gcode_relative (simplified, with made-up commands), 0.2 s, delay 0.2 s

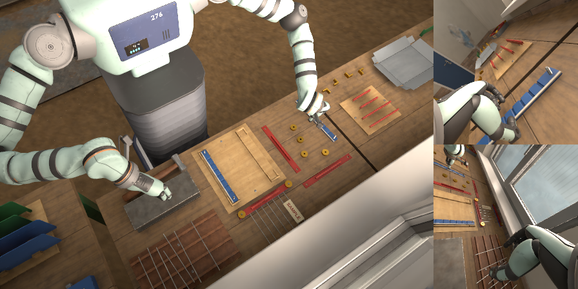R 446 -178 250, 0 0 -100, 82 57 0, 29, tips 12 11 105, 12 68 106, 5 37 62. L 415 487 15, 0 0 -100, 5 -100 0, 20, tips 14 -17 91, 14 -62 91, 5 -36 62. Base. Camera 709 -155 1001, -37 22 -90, 52 85 0

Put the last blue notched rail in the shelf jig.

T1 G91 G1 X0.0 Y0.0 Z0.0 A0.0 B0.0 C0.0 S28.9
T2 G91 G1 X-0.4 Y-0.7 Z-9.7 A0.0 B0.0 C0.0 S19.7
